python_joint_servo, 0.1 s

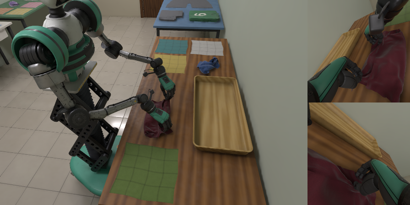R joints 17 13 -46 84 -16 -63 64, 481 -64 795, 8 -1 -100, 98 -19 8, 15, tips 15 33 123, 21 63 125, 4 64 125, -13 61 122, -28 63 109. L joints 14 26 -26 93 40 -58 -19, 471 128 847, 0 0 -100, -75 66 0, 0, tips 14 -47 122, 21 -55 125, 4 -56 125, -13 -51 122, -28 -53 110. Torso joints 380. Base. Camera 575 -858 1680, -14 74 -66, 99 15 -3
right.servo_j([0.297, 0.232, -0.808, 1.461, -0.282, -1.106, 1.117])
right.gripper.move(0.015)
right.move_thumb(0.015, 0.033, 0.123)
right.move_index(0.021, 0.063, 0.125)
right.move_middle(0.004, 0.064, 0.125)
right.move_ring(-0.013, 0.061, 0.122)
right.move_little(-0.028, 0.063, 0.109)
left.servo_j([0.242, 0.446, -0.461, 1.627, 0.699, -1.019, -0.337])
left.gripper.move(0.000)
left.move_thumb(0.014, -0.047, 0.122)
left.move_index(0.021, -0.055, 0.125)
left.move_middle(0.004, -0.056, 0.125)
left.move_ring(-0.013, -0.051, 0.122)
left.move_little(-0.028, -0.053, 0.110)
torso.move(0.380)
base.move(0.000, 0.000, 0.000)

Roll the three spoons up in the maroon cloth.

right.servo_j([0.291, 0.233, -0.814, 1.454, -0.312, -1.089, 1.139])
right.gripper.move(0.000)
right.move_thumb(0.018, 0.057, 0.114)
right.move_index(0.020, 0.050, 0.121)
right.move_middle(0.004, 0.057, 0.123)
right.move_ring(-0.013, 0.059, 0.122)
right.move_little(-0.028, 0.061, 0.109)
left.servo_j([0.242, 0.446, -0.461, 1.629, 0.698, -1.020, -0.336])
left.move_thumb(0.018, -0.066, 0.112)
left.move_index(0.020, -0.041, 0.119)
left.move_middle(0.005, -0.050, 0.122)
left.move_little(-0.027, -0.053, 0.110)
